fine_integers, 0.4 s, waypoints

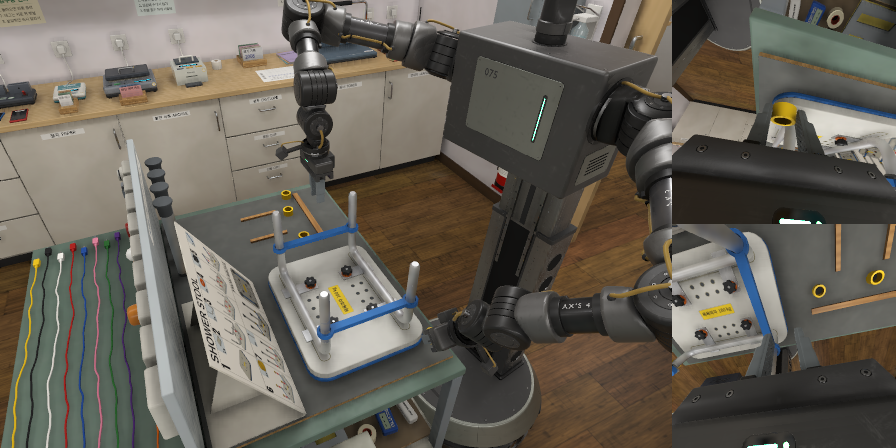R 460 -280 239, 0 0 -100, -15 -99 0, 30. L 418 151 80, -8 -57 -82, 99 -15 0, 32. Base. Camera 937 553 876, -43 -67 -61, -84 54 -1
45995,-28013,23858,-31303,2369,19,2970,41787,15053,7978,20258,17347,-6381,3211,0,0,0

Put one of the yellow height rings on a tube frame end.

45963,-28002,23889,-31304,2368,8,2970,41959,14247,24122,20280,17339,-6434,0,-8,-1,-2
